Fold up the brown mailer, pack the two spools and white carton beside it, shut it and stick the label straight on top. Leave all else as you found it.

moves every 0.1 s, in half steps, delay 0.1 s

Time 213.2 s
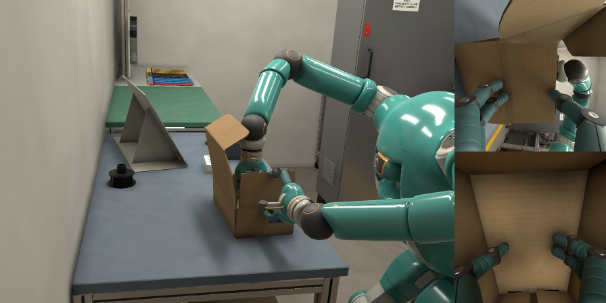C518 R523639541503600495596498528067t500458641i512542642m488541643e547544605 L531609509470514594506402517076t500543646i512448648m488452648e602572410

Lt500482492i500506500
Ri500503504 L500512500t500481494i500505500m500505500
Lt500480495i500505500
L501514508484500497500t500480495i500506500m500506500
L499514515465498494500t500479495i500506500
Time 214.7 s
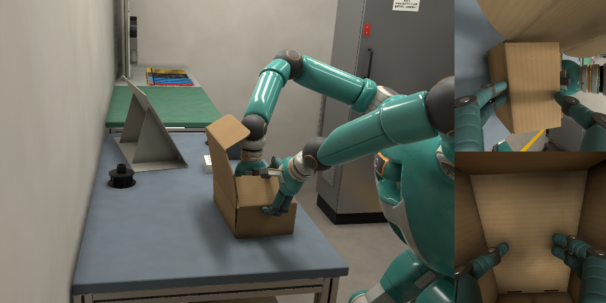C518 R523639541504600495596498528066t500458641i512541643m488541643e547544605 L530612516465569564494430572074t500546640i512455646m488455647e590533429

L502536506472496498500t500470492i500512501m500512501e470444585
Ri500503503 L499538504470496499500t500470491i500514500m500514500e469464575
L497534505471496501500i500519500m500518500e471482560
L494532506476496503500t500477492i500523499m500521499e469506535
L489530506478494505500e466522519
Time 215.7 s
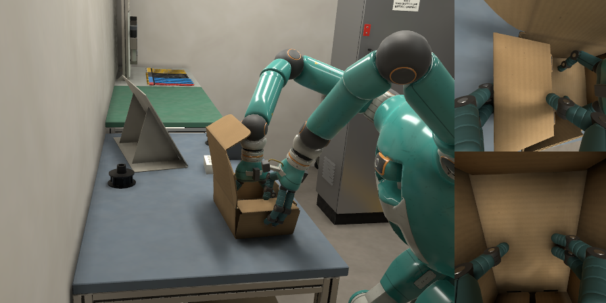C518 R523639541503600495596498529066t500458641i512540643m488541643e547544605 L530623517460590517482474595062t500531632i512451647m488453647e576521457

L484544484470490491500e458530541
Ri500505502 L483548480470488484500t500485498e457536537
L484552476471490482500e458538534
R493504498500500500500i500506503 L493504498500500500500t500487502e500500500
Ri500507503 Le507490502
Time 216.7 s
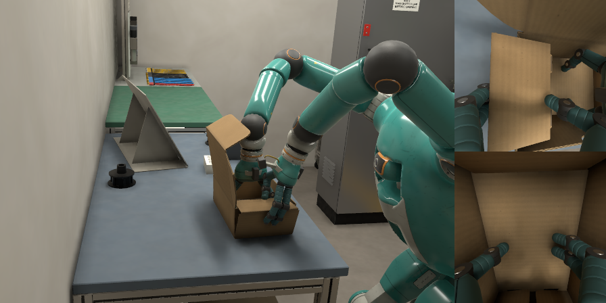C518 R523639541503600495596498529067t500458641i512542644m488541643e547544604 L529623518464593509478482596063t500529629i512448647m488450648e573525457

R501512502 L495500497500500500500e498510488
R499516503i500502500 L496490495512504498500e509526449
R501520502500500500500i500502500 L498484494521504500500e517534434
R501522502i500500501 L497480497521504502500t500484493e520536433
L497480503520506504500
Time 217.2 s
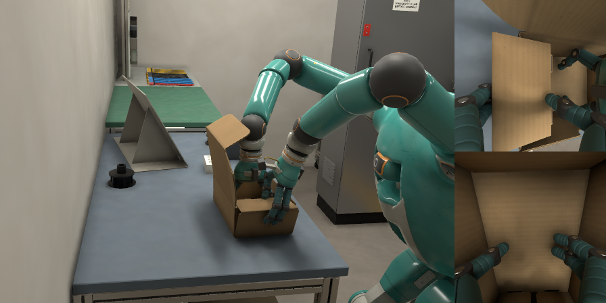C518 R522639541504600495596498528068t500458641i512544642m488541643e547544604 L529622518466592519481473594062t500530632i512450647m488451648e575531447

R503524501t500500501i500499502m500499500 L496482508516504505500t500482491i500523499
Ri500498502 L495482512510504505500
L494484514
Ri500497502 L494488514501502504500i500527499m500525499
Rt500500501i500496502 L492490515499502503500
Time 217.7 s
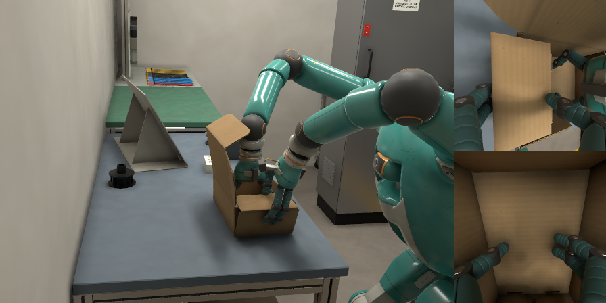C518 R522639541503600495596498528068t500458641i512544642m488542642e547544604 L529620518465589530483463591066t500530633i512446647m488447647e577535440

L492490515499502503500t500482490m500527498
Ri500495502 L494488513499500503500
Rt500500501 L495488510
Ri500494502
Ri500494503m500499501
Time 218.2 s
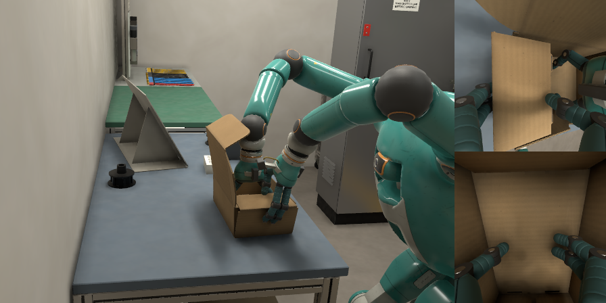C518 R522639541503600496596498528068t500458641i512544642m488541642e547544604 L529620520465590527482466592067t500530632i512446647m488446647e575534443

Ri500493503
Lt500481489i500530498m500529498
Rt500501501i500493502m500499500 L496490506508504499500
Ri500493502 L496490501515504500500
Ri500492502 L498484501522506503500
Rm500501500 L500482500528508508500
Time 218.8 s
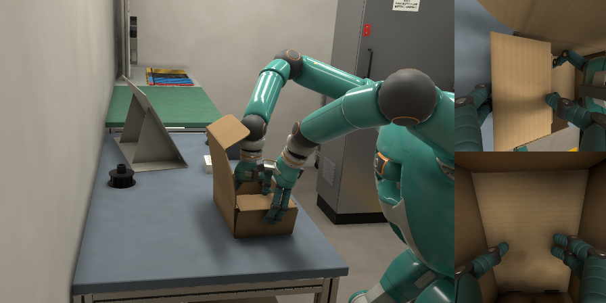C518 R522639541503600496596498528067t500457642i512543643m488540643e547544604 L529620519467589530483463591067t500530632i512445647m488446647e576535441

L500480500531508511500
L502480499533510512500i500532499m500531498
Rt500502500i500491501 L504478499535512512500
L504478499536512514500t500482490i500532500m500531499
Ri500490501 L504478501534512514500t500486494i500528501m500526501
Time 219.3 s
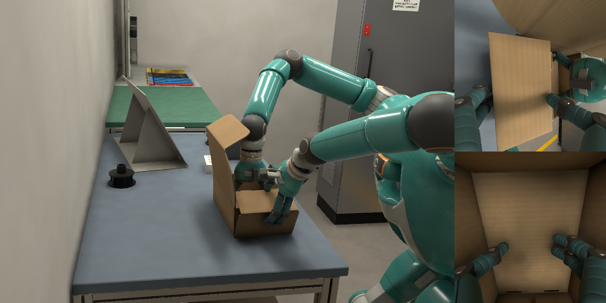C518 R522639541503600496596498528067t500457642i512543643m488541643e547544604 L530618516464576555490439578072t500532632i512442646m488442647e585543427

L506480504530512514500t500489496i500523501m500522501
L504484505525512513500t500494499i500511501m500510501
Ri500490501 L504486505520510510500t500505507i500503501m500502500
Rt500503500 L501488504513506508500t500501507i500508502m500506501
Ri500490501 L501494504508504506500t500495504i500512502m500510501
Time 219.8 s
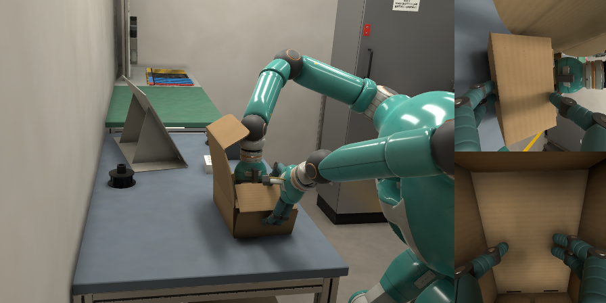C518 R522639541503600496596498528068t500457642i512542642m488541643e547544604 L530614516463561571499424565083t500538637i512438646m488438646e592550419

L501498502506504504500t500489500i500513502m500512502
Rt500504500i500489502 Lt500488498i500512502m500511502
L499500503m500510502
Lt500490498
Ri500489501 Lt500488497i500515502m500513502
Rt500505500 L499502504t500480494i500523502m500522502
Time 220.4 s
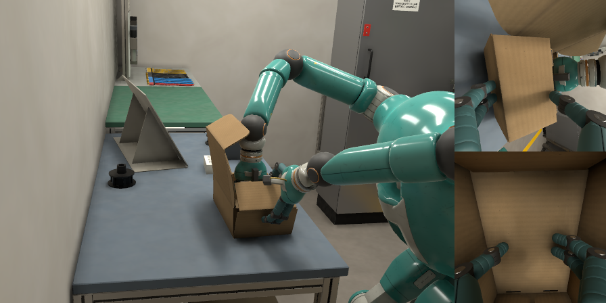C518 R522639541503600496596498528067t500457642i512542643m488541643e547544604 L531614515463558572502422563083t500539641i512438646m488439646e594552418

L502502506t500473490i500529501m500528501
Ri500489501 L501502510500502500500i500530501m500528501
L499502515500502500500m500528501e484484516
Rt500505500 L497502518500500500500t500475490i500530501m500529501e484480516
Ri500489501 L495504518500500500500
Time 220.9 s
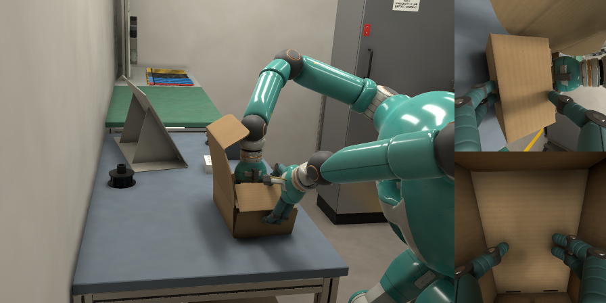C518 R522639541503600496596498528066t500458642i512541642m488541643e547544604 L531614515463560571501424565079t500536640i512439646m488440646e593549419

L497506516502502499500i500530501
L497508511502500499500
Ri500491501 L497508511502500499500
Ri500492501m500500499 L495506512504500499500
Rt500502500i500493502
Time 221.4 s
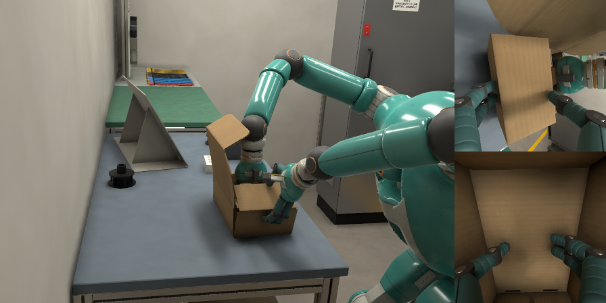C518 R523639540503600496596498528063t500459641i512539642m488541643e547544604 L531615516462564567500427569078t500536640i512440646m488441646e591546422

Ri500494502 Lt500474489m500527502
hold
Rt500501500i500495502m500500501
hold
Ri500496502 Li500530502m500528502
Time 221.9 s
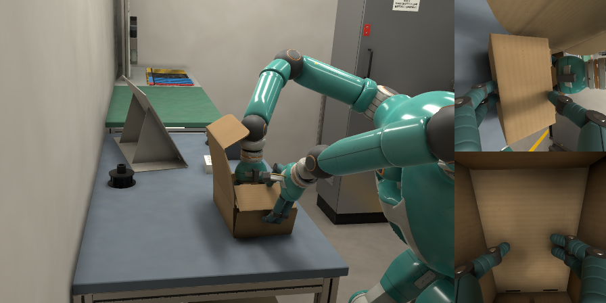C518 R523639540503600496596498528063t500459641i512539642m488541642e547544604 L531615516463565566500428570078t500536640i512440646m488441646e590545422

hold
Rt500501500i500497502 L501502502517504501500
Rt500500501 L507496489527506504500
Ri500498502 L510496478530506507500i500532501m500530501
Ri500498502 L511498475528506508500
R499522504t500499500i500498502m500500499 L514496472526506509500
